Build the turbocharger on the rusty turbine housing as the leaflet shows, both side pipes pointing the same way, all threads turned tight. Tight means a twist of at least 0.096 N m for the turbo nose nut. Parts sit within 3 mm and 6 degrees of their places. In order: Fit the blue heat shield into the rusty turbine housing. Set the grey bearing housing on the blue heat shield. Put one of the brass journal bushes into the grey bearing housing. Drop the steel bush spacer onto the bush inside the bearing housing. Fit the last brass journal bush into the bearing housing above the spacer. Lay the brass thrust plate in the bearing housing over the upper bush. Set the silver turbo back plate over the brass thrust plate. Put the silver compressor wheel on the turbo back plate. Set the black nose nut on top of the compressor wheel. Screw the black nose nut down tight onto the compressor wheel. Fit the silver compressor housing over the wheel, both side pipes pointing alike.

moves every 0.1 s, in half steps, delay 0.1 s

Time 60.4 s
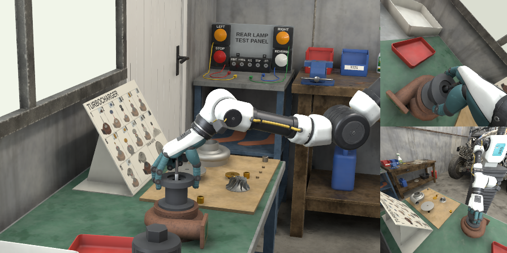C515 R496631619498600500401498488076t515503624i524595625m506592626r490543556l478541551e600595629

Rt500497500i500504500m500504500
Rt500489500i500509500m500510500r500499502l500499501
Rt500485498i499509499m500515499r500499504l501497503
Rt500490498m500510499l501498505
Rt500497499i499502499m500504499r500499506l500499503
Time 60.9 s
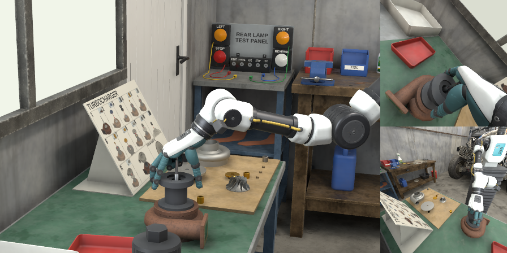C515 R496631619498600500401498488096t515490624i524606624m506603626r490542558l478540552e599595629

Rl500500502
Rt500501500r500499505l500500502
Ri499500500r500500502
Rr500500502
R504498500i500499500l501500502
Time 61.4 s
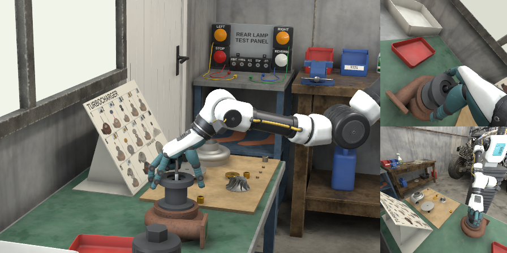C515 R496631619498600500401499487096t515488623i524607624m506607625r490540565l478539557e599595629

hold
hold
Ri500498500l500500501
hold
hold
hold
Ri499498500
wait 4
Ri500498501
hold
hold
hold
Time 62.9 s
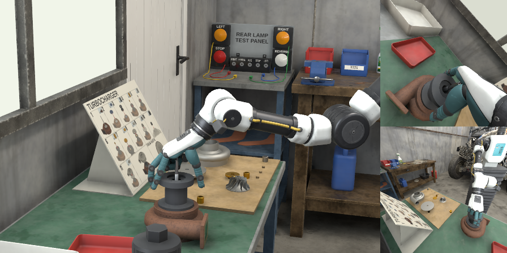C515 R496631619499600500401499487096t515488623i524606624m506607625r490540566l479539559e599595629

hold
hold
Ri499497501
Ri499496501
hold
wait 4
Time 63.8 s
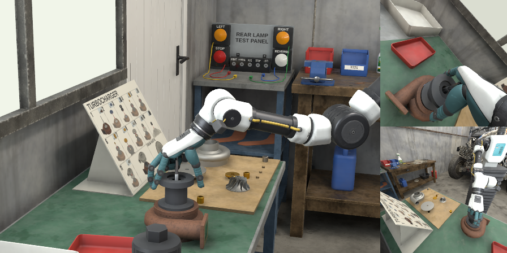C515 R495631619499600500401499488096t515488623i524605624m506607625r490540566l479539559e599595629

hold
Ri500499500
hold
hold
hold
Ri499500500
hold
hold
hold
Ri500499500
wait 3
